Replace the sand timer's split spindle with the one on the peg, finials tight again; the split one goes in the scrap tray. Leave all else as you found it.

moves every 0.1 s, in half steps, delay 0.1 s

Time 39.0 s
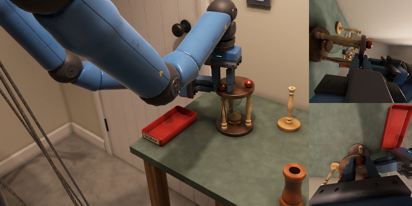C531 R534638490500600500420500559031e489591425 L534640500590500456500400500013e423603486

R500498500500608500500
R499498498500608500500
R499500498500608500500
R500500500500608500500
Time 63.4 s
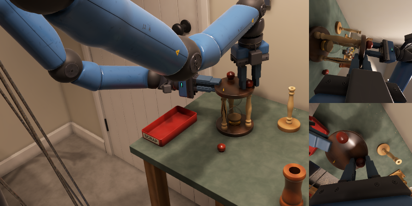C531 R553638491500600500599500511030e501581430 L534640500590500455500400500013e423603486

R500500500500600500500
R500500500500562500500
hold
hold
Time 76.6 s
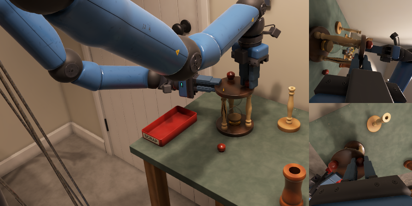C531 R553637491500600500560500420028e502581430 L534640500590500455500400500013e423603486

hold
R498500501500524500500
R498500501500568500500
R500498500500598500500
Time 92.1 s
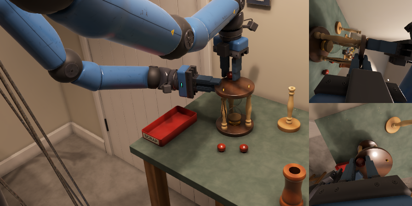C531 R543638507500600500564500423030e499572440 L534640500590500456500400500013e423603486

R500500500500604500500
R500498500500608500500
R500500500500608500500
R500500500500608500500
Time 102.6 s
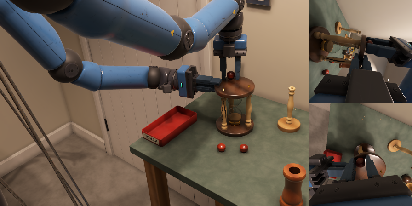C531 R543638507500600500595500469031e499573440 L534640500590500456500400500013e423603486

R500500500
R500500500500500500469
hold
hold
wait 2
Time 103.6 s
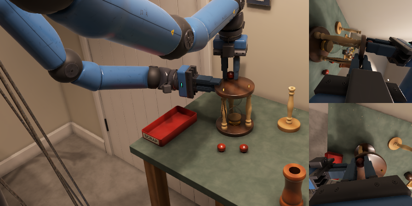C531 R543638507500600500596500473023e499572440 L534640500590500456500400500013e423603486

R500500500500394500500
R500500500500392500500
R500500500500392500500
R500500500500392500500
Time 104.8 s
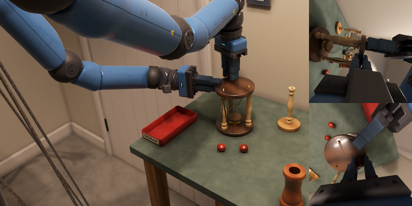C531 R543637507500600500443500582023e499573440 L534640500590500456500400500013e423603486

R500500500500392500500
R500500500500392500500
R500500500500392500500
R500500500500392500500
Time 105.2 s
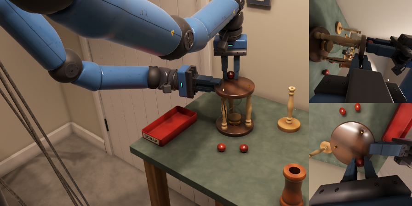C531 R543637507500600500401500513023e499573440 L534640500590500456500400500013e423603486

R500500500500392500500
R500500500500392500500
R500500500500392500500
R500500500500392500500
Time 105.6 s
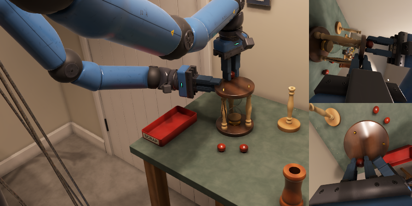C531 R543637507500600500424500435023e499573440 L534640500590500456500400500013e423603486

R500500500500392500500
R500500500500392500500
R500500500500392500500
R500500500500392500500
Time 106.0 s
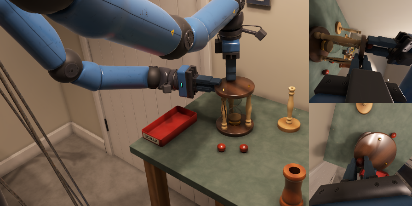C531 R543637507500600500496500400023e499572440 L534640500590500456500400500013e423603486

R500500500500392500500
R500500500500416500500
R500500500500460500500
hold
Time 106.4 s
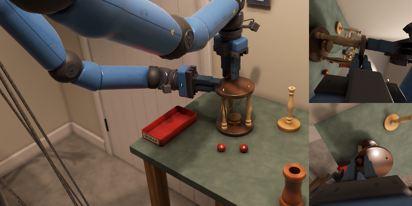C531 R543637507500600500566500425023e499572440 L534640500590500456500400500013e423603486

hold
R500500500500500500510
R500500500500500500508
hold
hold
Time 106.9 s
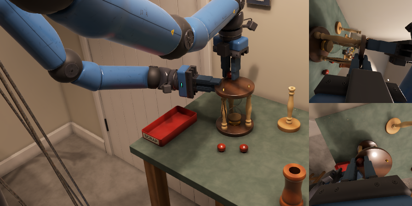C531 R543637507500600500569500428024e499572440 L534640500590500456500400500013e423603486

R500500500500508500500
R500500500500546500500
R499498498500588500500
R499498498500604500500
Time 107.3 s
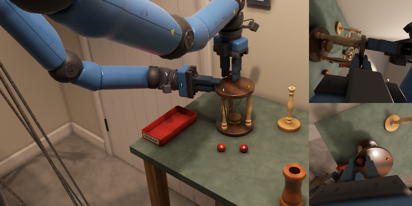C531 R543638507500600500557500418031e499572440 L534640500590500456500400500013e423603486

R500500500500608500500
R500500500500608500500
R500500500500608500500
R500500500500608500500
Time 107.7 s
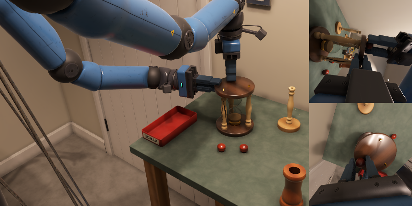C531 R543637507500600500479500402031e499573440 L534640500590500456500400500013e423603486

R500500500500608500500
R500498500500608500500
R500498500500608500500
R500500500500608500500
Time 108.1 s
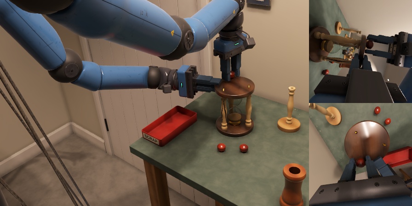C531 R543637507500600500414500450031e499573440 L534640500590500456500400500013e423603486

R499500498500608500500
R500500500500608500500
R500500500501608502500
R500498500501608502500
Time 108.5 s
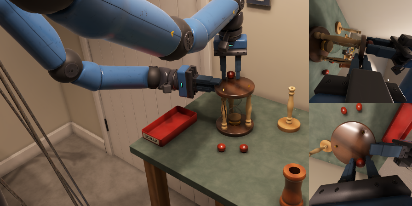C531 R543638507500600500405500530031e498573440 L534640500590500456500400500013e423603486

R499500498498608501500
R500500500498608501500
R500500500500608500500
R500498500500608500500
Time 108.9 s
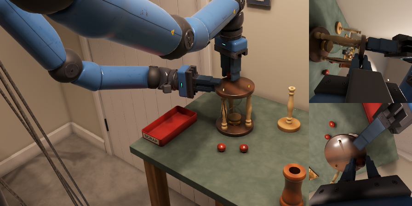C531 R543637507500600500458500591031e499572440 L534640500590500456500400500013e423603486

R500498500500608500500
R500500500500608500500
R500500500500608500500
R500500500500608500500
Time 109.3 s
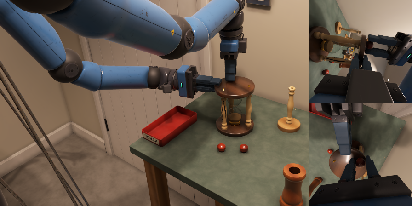C531 R543637507500600500539500592031e499572440 L534640500590500456500400500013e423603486

R500500500500608500500
R500500500500608500500
R499500498500608500500
R499498498500608500500
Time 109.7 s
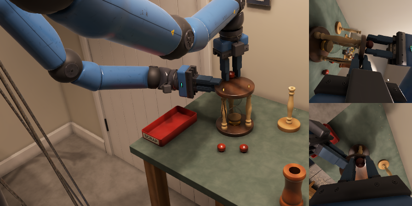C531 R543637507500600500594500533031e499572440 L534640500590500456500400500013e423603486

R500498500500600500500
R498500501500560500500
R498500501500520500500
R500500500
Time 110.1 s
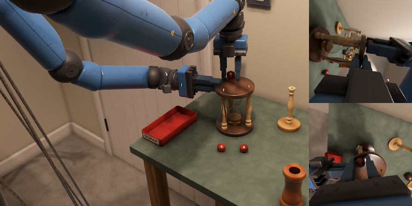C531 R543637507500600500594500467031e499573440 L534640500590500456500400500013e423603486

R500500500500500500469
hold
R500498500
hold
hold
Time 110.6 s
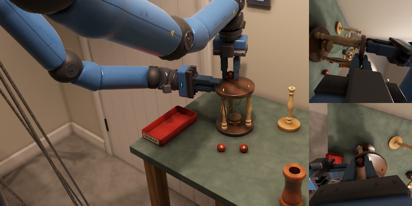C531 R543637507500600500594500465024e499573440 L534640500590500456500400500013e423603486

hold
R500498500500492500500
R500498500500454500500
R500498500500412500500
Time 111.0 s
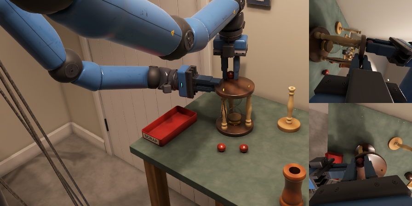C531 R543637507500600500596500472023e499573440 L534640500590500456500400500013e423603486

R500498500500396500500
R500498500500392500500
R500498500500392500500
R500498500502392499500
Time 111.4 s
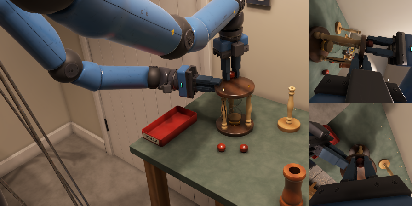C531 R543637507500600500587500549023e499572440 L534640500590500456500400500013e423603486

R500498500502392499500
R500498500500392500500
R500498500500392500500
R500498500500392500500
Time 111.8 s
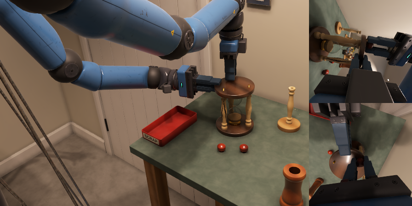C531 R543637507500600500522500598022e499573440 L534640500590500456500400500013e423603486

R500498500500392500500
R500498500500392500500
R500498500500392500500
R500498500500392500500
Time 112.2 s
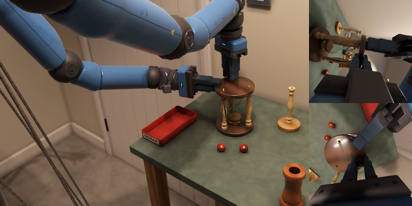C531 R543637507500600500443500582022e499572440 L534640500590500456500400500013e423603486

R500498500500392500500
R500498500502392499500
R500498500502392499500
R500498500500392500500
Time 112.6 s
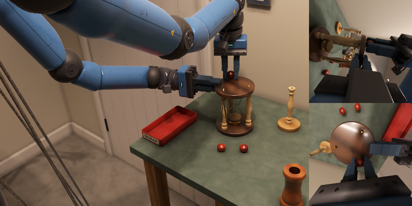C531 R543637507500600500401500513022e499573440 L534640500590500456500400500013e423603486

R500498500500392500500
R499498498500392500500
R499498498500392500500
R500498500500392500500
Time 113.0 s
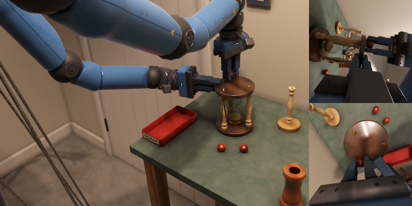C531 R543637507500600500424500435022e499573440 L534640500590500456500400500013e423603486

R500498500502392499500
R500498500502392499500
R500498500500392500500
R500498500500392500500
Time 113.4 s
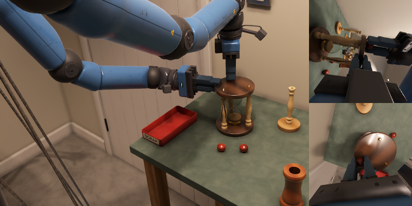C531 R543637507500600500496500400022e499573440 L534640500590500456500400500013e423603486

R500498500500392500500
R499498498500400500500
R499496498500438500500
R500494500500478500500
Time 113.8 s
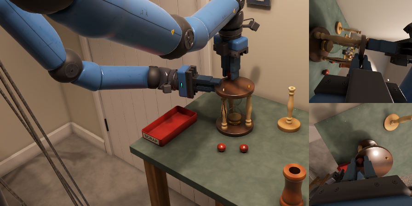C531 R543637507500600500566500425022e499572440 L534640500590500456500400500013e423603486

hold
hold
R499500498
hold
R499496498
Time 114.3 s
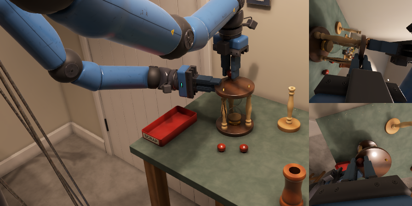C531 R543636507500600500569500428022e499572440 L534640500590500456500400500013e423603486

R500484500
R498472497502502499500
R484472482506508498500
R468482467510516497500
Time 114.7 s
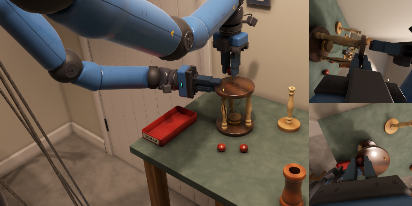C531 R542633507500600500569500427022e498574439 L534640500590500456500400500013e423603486

R457490452514522495500
R447494442516526495500
R445502439518530494500
R446512440518532494500
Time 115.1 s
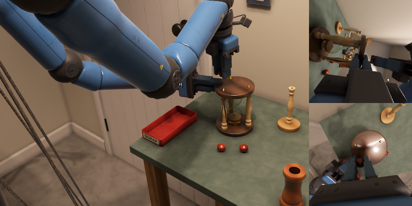C531 R533630497505599511557506418022e488591425 L534640500590500455500400500013e423603486

R454522447515532496500
R463532457509532498500
R472544469502534503500
R479556475494534509500
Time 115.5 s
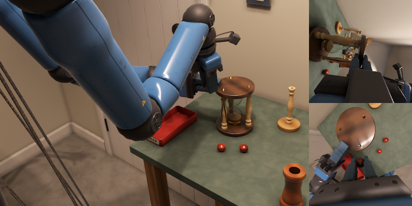C531 R523634485512597520535514408022e477603409 L534640500590500456500400500013e423603486

R486566481490534510500
R492572489490534510500
R493576490491534512500
R493574490491536512500
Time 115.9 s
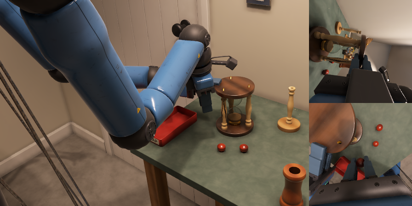C531 R520649481509599511509510401022e474604406 L534640500590500456500400500013e423603486

R494572492490534510500
R492570493492532509500
R492564493494528509500
R496548495496518505500
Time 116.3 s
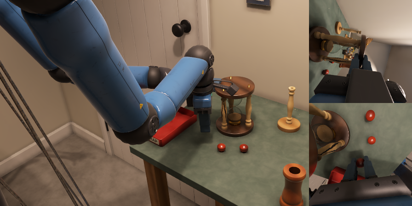C531 R518666479503600502482503402022e476603409 L534640500590500456500400500013e423603486

R499536498498508501500
R499528498
R499520498500500500517
hold
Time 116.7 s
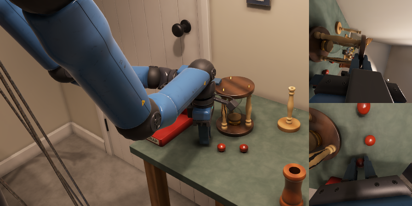C531 R518675478500600500473500404022e477602411 L534640500590500456500400500013e423603486

R500502500
hold
hold
hold
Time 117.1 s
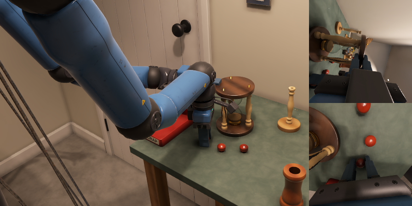C531 R518676478500600500473500404036e477602411 L534640500590500456500400500013e423603486

hold
hold
R500490500500498497500 L499486498
R501482502501492492500 L500472500
R503470500504486485500 L499458506
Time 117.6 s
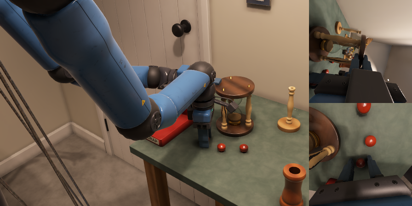C531 R518675479501600500474501404039e477602411 L534640500590500456500400500013e422603485

R504456499503482478500 L498452517
R504448499504478475500 L497454542
R502448499503476473500 L495460571
R500448500503476473500 L495476591
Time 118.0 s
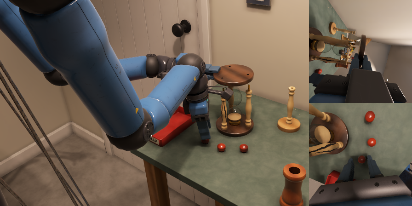C531 R519666479516599504488506401039e472605405 L533630505590500456500400500013e421604486

R500446500503478473500 L497490600
R499446498503478473500 L498496598
R499446498504476472500 L497498590
R499446498504476472500 L496496565
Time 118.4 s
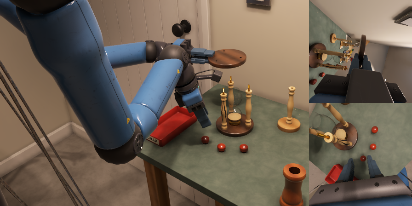C531 R519654478535593511507509401039e467608399 L532627526589500455500400500013e428596500

R499448498503476473494 L497496537
R505454504504476472500 L499498516
R513464508505478474500
R522478516504478475500
